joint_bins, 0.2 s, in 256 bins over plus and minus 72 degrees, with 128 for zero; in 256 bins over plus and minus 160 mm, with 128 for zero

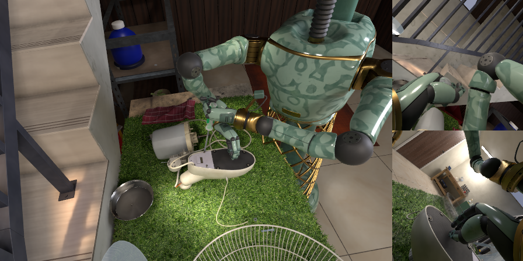R joints 104 18 -12 132 -71 82 -36, 286 -112 101, 36 35 -86, 37 79 48, 5, tips 12 32 104, 18 50 105, 4 50 105. L joints 81 4 72 105 132 -34 -146, 279 -220 294, -41 -91 3, -91 40 -9, 0, tips 30 -57 88, 15 -31 53, 5 -31 50. Torso joints 472. Camera 730 144 740, -52 -48 -71, -60 79 -10

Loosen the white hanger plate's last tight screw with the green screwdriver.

128 128 128 128 128 128 128 80 128 128 128 128 128 128 128 128 128 129 123 126 131 142 112 118 0 128 128 128 128 128 128 128 128 128 128
